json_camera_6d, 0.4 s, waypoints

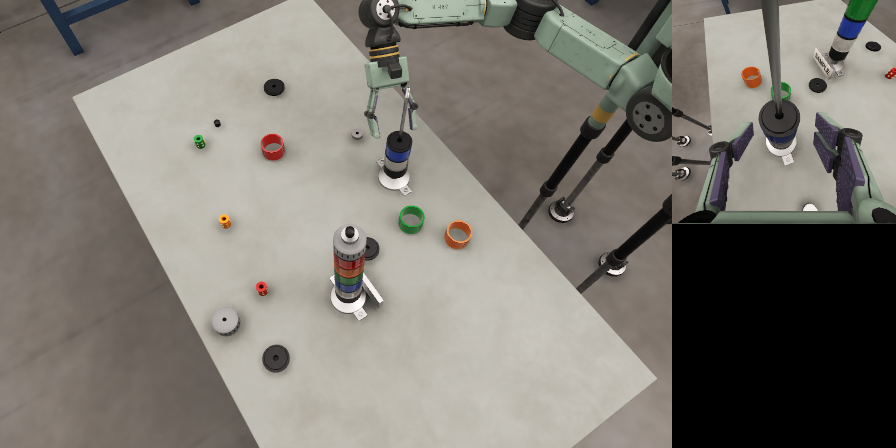R 130 -218 1174, 17 93 33, -97 21 -9, 76. Base. Camera 1117, -1 -45 -89
{"arm": {"position": [0.130, -0.218, 1.174], "rotation": [0.156, 0.309, -0.938, -0.973, 0.209, -0.094], "gripper": 0.076}, "base": [0.000, 0.000, 0.000]}

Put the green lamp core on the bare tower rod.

{"arm": {"position": [0.082, -0.228, 1.149], "rotation": [0.220, 0.385, -0.897, -0.957, 0.265, -0.121], "gripper": 0.046}, "base": [0.000, 0.000, 0.000]}
